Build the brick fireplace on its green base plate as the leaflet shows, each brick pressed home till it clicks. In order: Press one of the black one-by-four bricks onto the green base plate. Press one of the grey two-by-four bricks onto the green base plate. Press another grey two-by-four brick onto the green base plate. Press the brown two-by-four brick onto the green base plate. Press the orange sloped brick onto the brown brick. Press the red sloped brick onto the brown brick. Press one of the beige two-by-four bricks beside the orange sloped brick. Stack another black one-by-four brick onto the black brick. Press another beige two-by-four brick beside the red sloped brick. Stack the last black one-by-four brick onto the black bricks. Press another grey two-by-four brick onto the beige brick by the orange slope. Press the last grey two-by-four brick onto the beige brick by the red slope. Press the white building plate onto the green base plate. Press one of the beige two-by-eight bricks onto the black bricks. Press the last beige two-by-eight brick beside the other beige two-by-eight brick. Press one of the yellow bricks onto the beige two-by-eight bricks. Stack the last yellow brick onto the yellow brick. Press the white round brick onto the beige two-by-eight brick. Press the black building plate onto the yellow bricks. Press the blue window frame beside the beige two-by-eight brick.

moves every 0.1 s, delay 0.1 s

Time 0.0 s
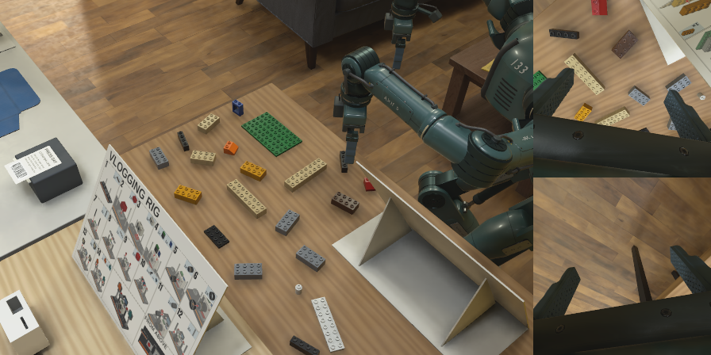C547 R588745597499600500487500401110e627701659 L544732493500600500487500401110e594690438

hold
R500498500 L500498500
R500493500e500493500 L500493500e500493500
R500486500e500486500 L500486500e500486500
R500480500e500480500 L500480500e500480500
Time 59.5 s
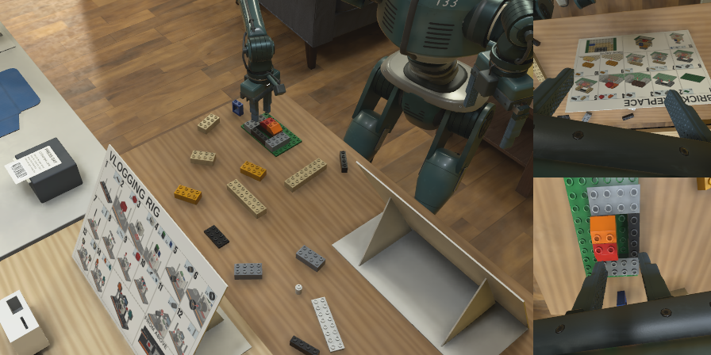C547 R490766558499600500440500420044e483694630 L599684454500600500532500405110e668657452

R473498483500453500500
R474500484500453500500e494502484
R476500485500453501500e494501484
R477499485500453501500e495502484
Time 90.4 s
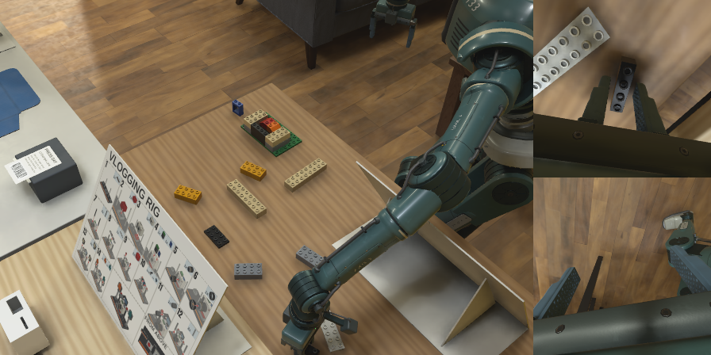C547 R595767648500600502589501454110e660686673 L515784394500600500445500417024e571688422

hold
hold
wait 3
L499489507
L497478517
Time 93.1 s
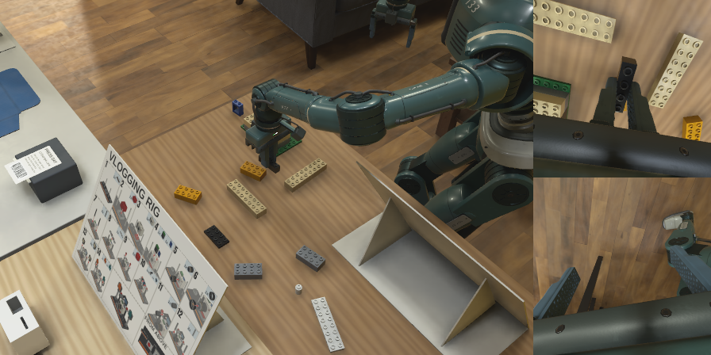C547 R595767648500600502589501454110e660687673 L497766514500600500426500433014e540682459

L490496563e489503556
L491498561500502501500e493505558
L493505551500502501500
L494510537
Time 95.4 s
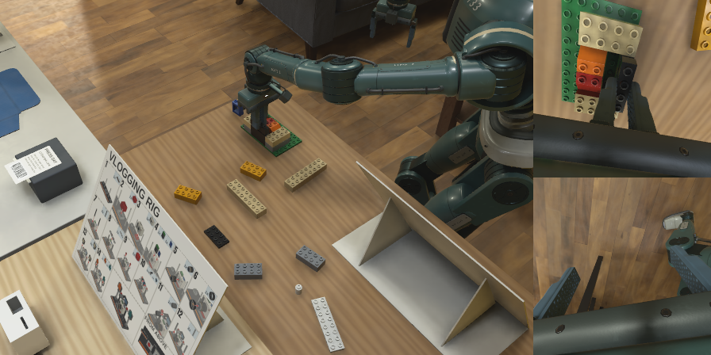C547 R596767648500600502589501454110e660686673 L492771552498600500423499437014e536691497

hold
hold
L501507500
L501501500
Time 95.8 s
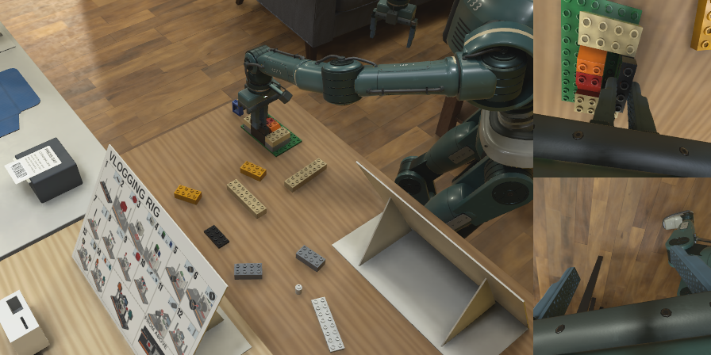C547 R596767648500600502589501454110e660686673 L492771552498600500423499437014e536691497

L501499500
L501497501
hold
hold
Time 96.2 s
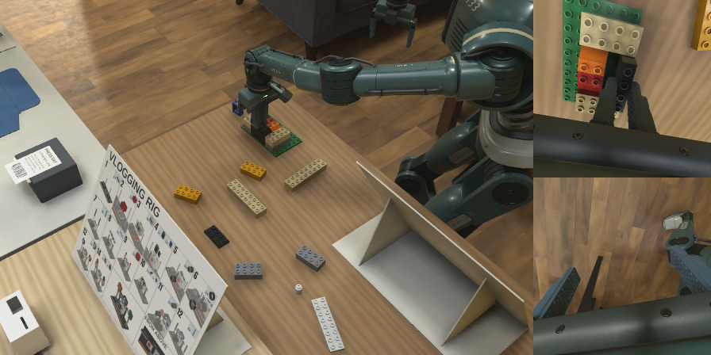C547 R595767648500600502589501454110e660686673 L492771553498600500423499437014e536691496

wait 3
L499500499
L499501499500500501500
L500502500
L500503500
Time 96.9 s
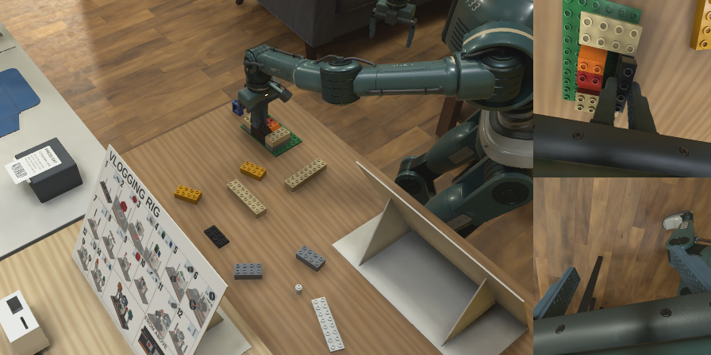C547 R595767648500600502589501454110e660686673 L492771553498600500423499437014e536691496

L500506500
L500508500
L500510500
L500513500
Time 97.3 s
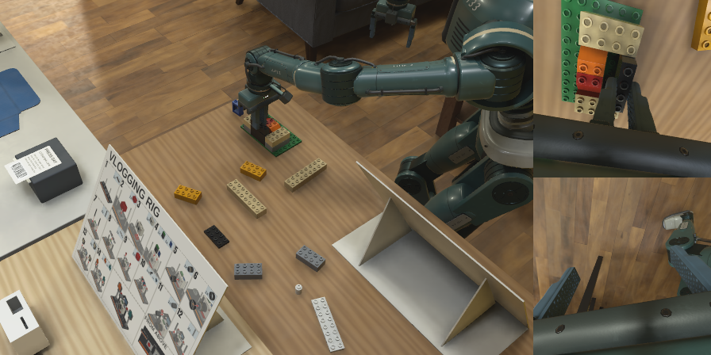C547 R595767648500600502589501454110e660686673 L492772553497600500423498437014e536691496

hold
hold
hold
L500506500
L500502500e500495499
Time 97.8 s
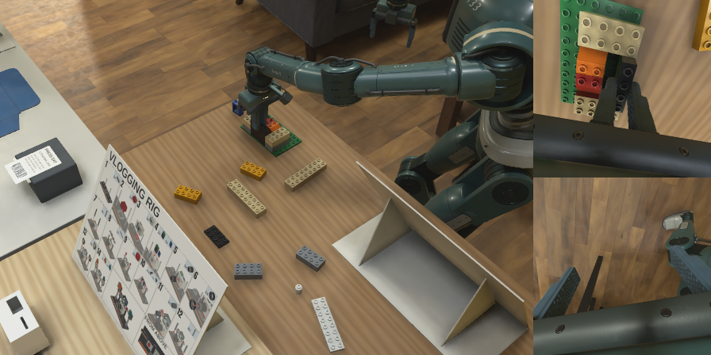C547 R596767648500600502589501454110e660686673 L492772553497600500423498437014e536692497

L500501500e500495499
L500501500500500500510
L500501500500500500507
L500500500
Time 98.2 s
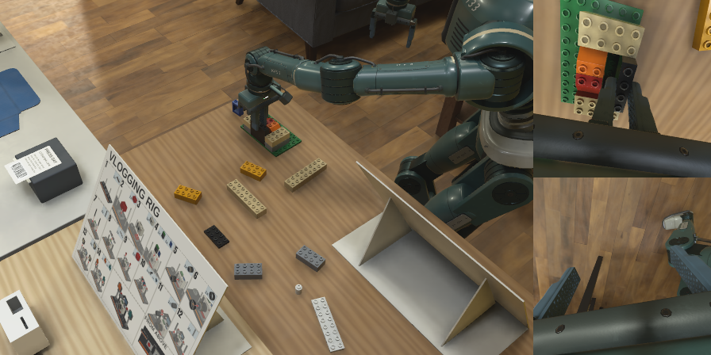C547 R595767648500600502589501454110e660686673 L492773553497600500423498437020e536691497

hold
hold
L500499499
L500496499
L500486498
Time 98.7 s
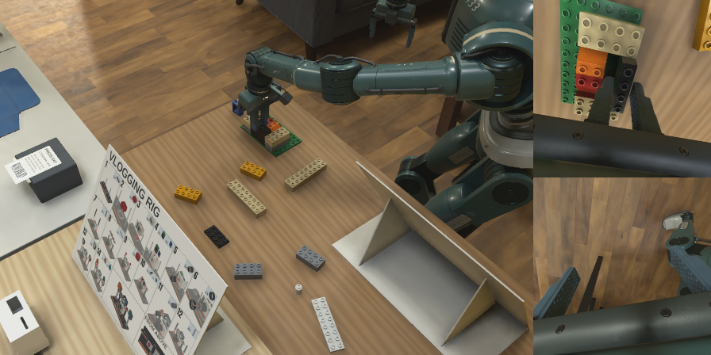C547 R595767648500600502589501454110e660686673 L492772553497600500423498437021e536691496

L500475494
L499472479500503500500
L498477462500505500540
L497487448500507499500e502486452
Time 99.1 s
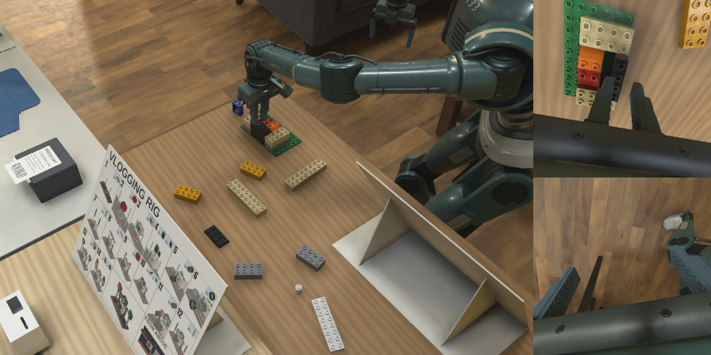C547 R595767648500600501589501454110e660686673 L492764549497600500422498438021e535685490

L497496442500508499500e506491450
L497501439500509499500e509496451
L497503438500511499500e512498453
L496502438500512499500e514499457
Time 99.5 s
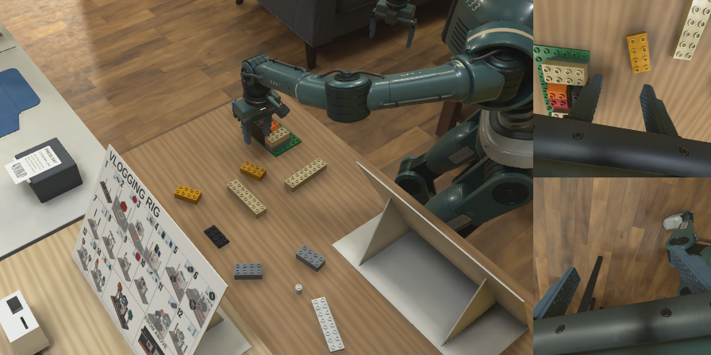C547 R595767648500600501589500454110e660686673 L490761525498600501415498447051e536681469

L497502439499513499500e515498462
L497502439499514499500
L497502439499515499500
L497503438500514499500
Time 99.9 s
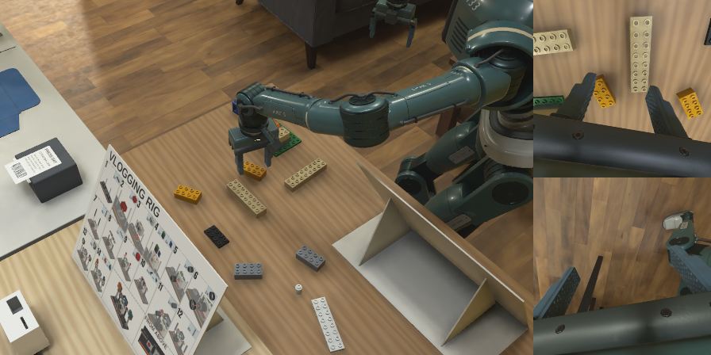C547 R595767648500600502589501454110e660686673 L488761499499600501406499465061e543681452

L497502439500514500500
L497502439499512500500
L497502439499511500500e514500481
L497503439499510499500e513500485
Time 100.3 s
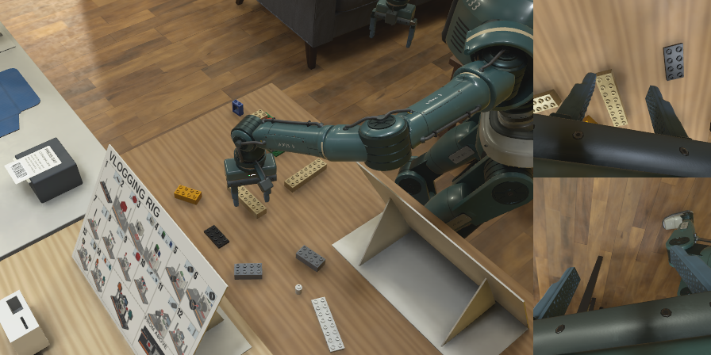C547 R595767648500600502589501454110e660686673 L487762473499600501401499484061e550682440

L497504440500509500500e509504488
L497509447500507500500e507505493
L498513456500505500500
L499513475
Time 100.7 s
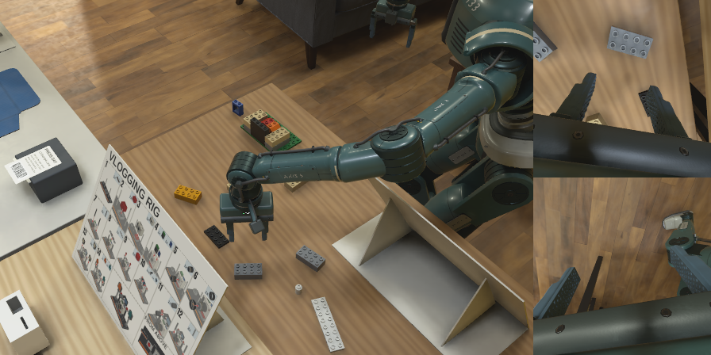C547 R595767648500600502589501454110e660686673 L485764448500600501400500496061e555683435

L499508490
L499504499
hold
hold
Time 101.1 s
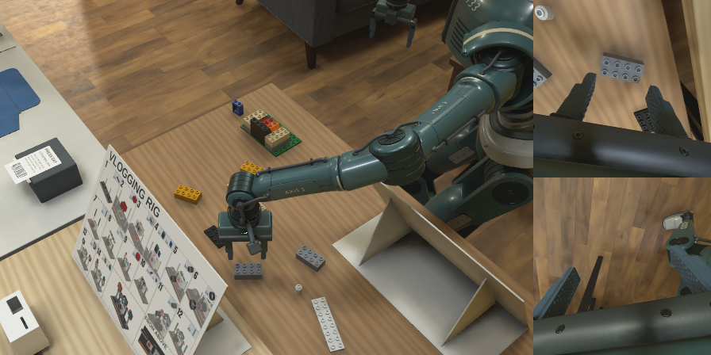C547 R595767648500600502589501454110e660686673 L485768441500600501400500499061e555686435

hold
L500510500
L500521500
L500528501
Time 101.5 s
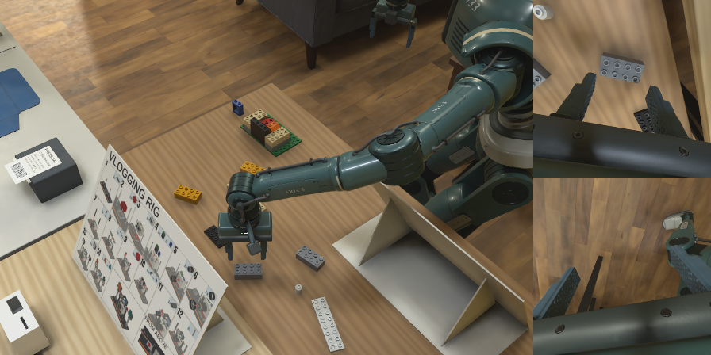C547 R595767648500600502589501454110e660686673 L485770441500600500400500499061e554686436

L500527500499501500500
L500519500
L500510500
hold
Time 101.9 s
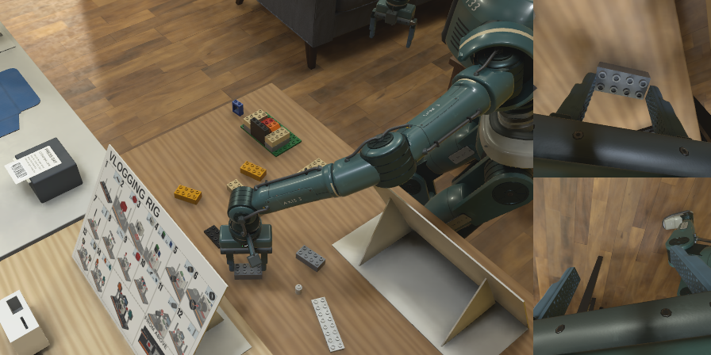C547 R595767648500600502589501454110e660686673 L485780441500600500400500499061e552692440

hold
L500502500500500500485
hold
hold
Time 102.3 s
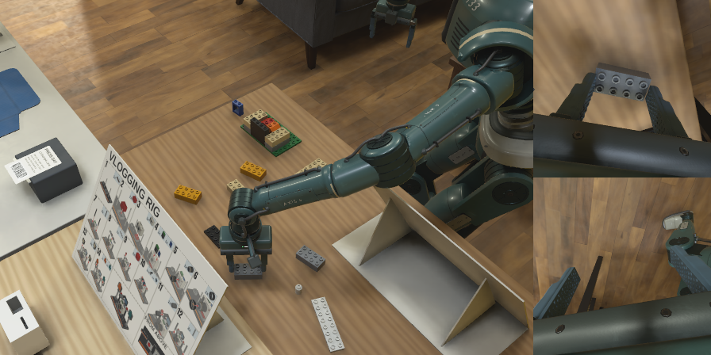C547 R595767648500600502589501454110e660686673 L485781441500600500400500499060e552692440

hold
hold
hold
L502492505
L503481513500498500500
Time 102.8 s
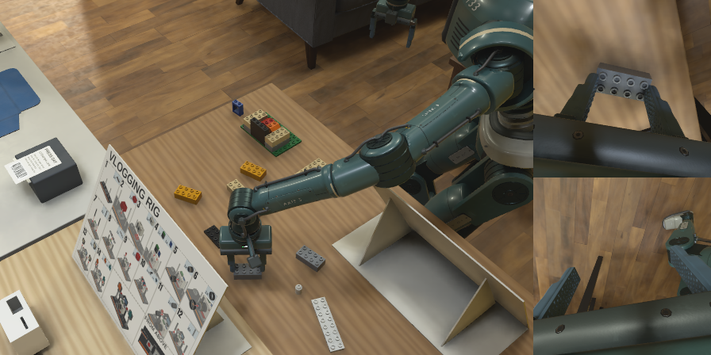C547 R595767648500600502589501454110e660686673 L485781442500600500400500499056e552692440

L505476529500496500500
L507479544500494500500e501484496
L509485553500492500500e498485501
L510489556501491500500e495490505
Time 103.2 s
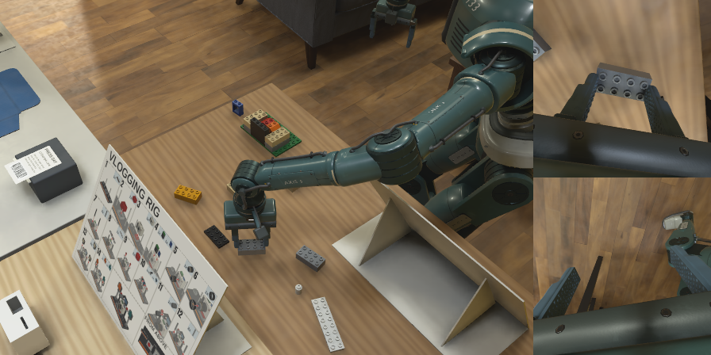C547 R595767648500600502589501454110e660686673 L487772456500600499400500493056e554686437

L510491558500490500500e490493511
L510491558500488500500
L510491557500487500500
L510491557501486499500
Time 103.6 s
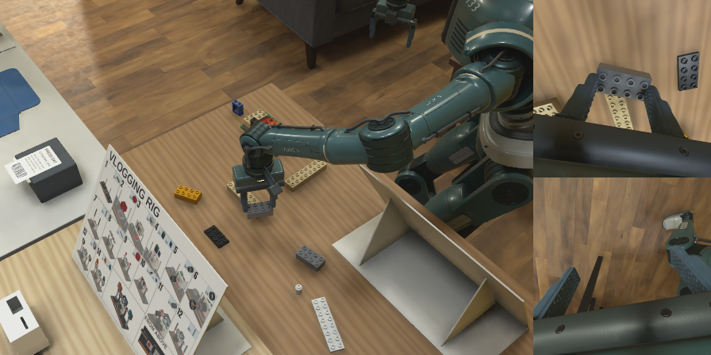C547 R595767648500600502589500454110e660686673 L492768480499600499403499477056e550683441

L509491557501486500500e483495525
L509491557500485500500
L510491557500486500500
L510491558501487500500
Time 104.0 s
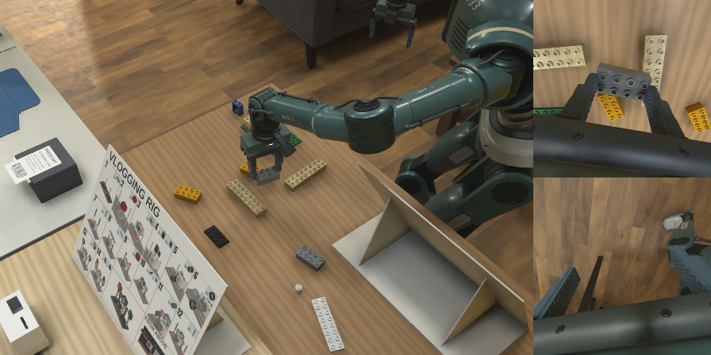C547 R595767648500600502589501454110e660686673 L496764504500600499410500457056e544681450

L510491558501488500500e485496535
L510492557500489500500
L510493557500491500500
L510495555500493500500
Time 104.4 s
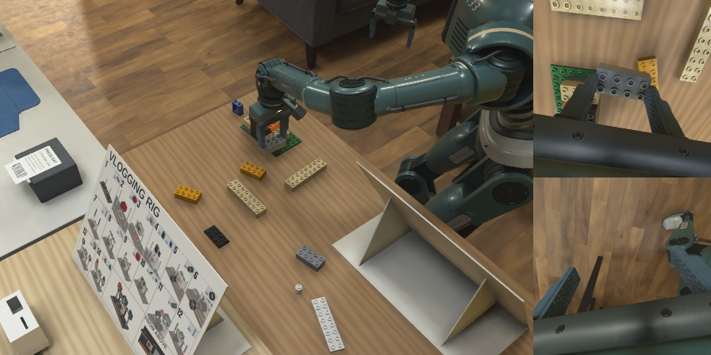C547 R595767648500600502589501454110e660686673 L501760528500600500418500443056e538680465

L508502546501495500500e493503537
L506508533501496500500
L503508518
L501504506
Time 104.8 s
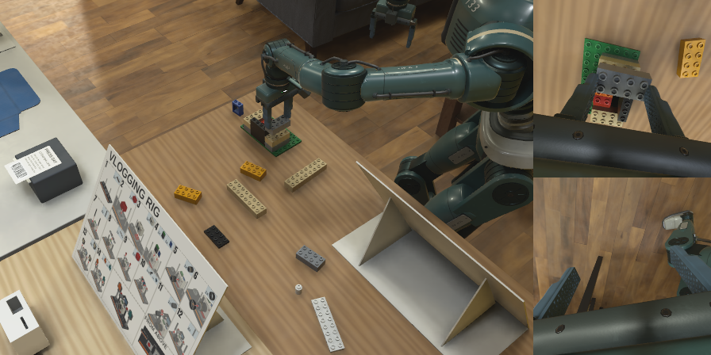C547 R595767648500600501589501454110e660686673 L504762546500600500423500437056e535681480

L500502501
hold
hold
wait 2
L499505500499500500500
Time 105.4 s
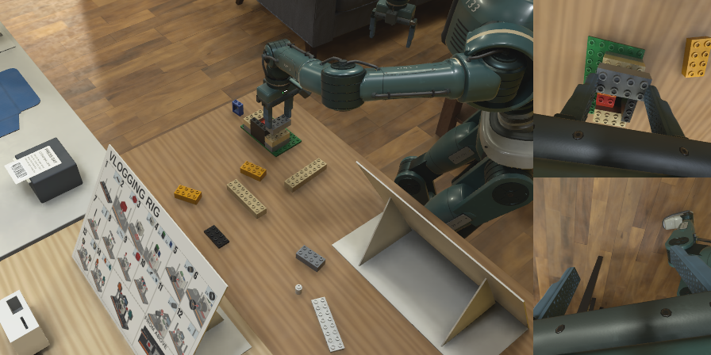C547 R595767648500600502589501454110e660686673 L504762547500600501423500437056e535682482

L498510500
L499512501
L499510501
L500508501
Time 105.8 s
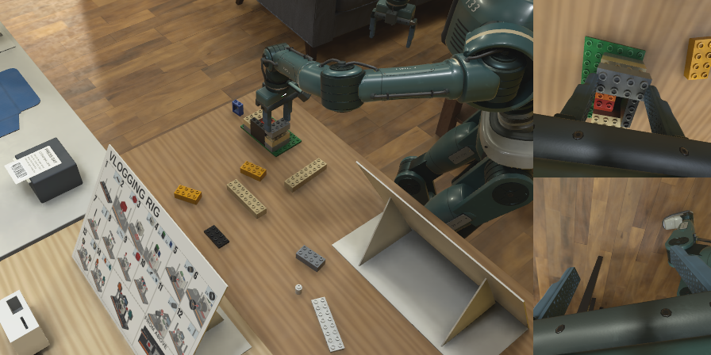C547 R595767648500600502589501454110e660686673 L504766547500600500423500437056e535684483

L500508500
L500509500
L500510500
L500515500
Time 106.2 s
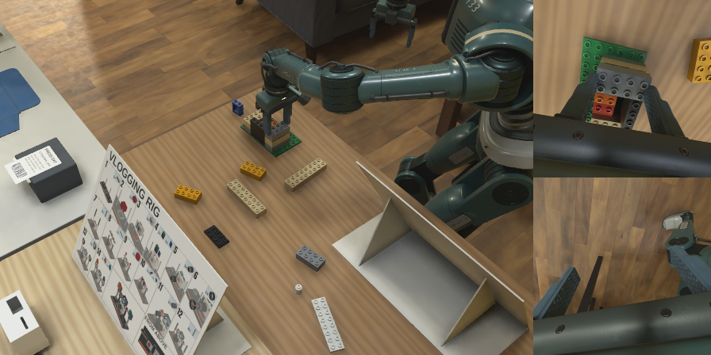C547 R595767648500600502589501454110e660686673 L504769547500600500422500437056e535686484

L500520500
L500519500
hold
hold
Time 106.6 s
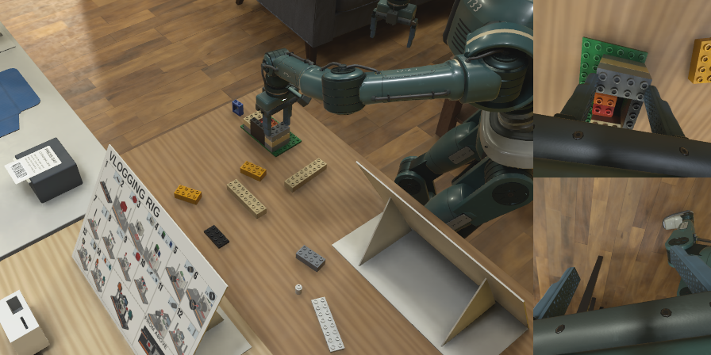C547 R596767647500600502589501454110e660686673 L504770547500600500423500437056e535687485

L500510500
L500502500e500497499
L500500500e500496500
L500500500500500500510e500496501
L500500500500500500505e500499501
